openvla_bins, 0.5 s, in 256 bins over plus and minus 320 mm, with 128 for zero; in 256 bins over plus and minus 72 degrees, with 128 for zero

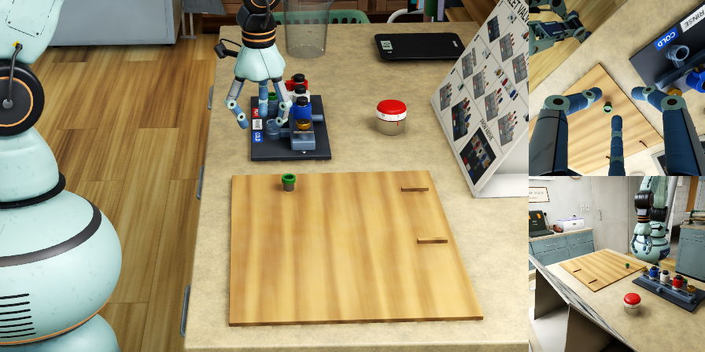R -7 -109 1613, 2 86 50, 92 -22 34, 50, tips 0 -33 146, 29 16 147, -29 16 147. Base. Camera 1697, -2 -87 -50

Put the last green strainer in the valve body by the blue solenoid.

147 151 113 129 153 142 90 128 128 128 128 128 128 128 128 128 128 128 128
